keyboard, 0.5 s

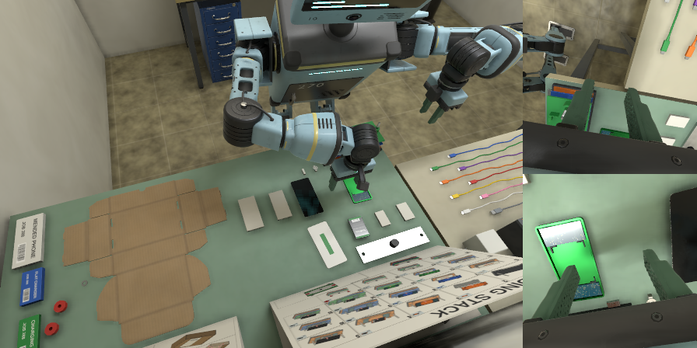R 256 809 465, 0 100 0, -96 0 -28, 74. L 516 695 644, 0 100 0, 28 0 -96, 36. Base. Camera 867, 0 85 52, 100 0 0

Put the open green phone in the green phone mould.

R> d43 w24 e1
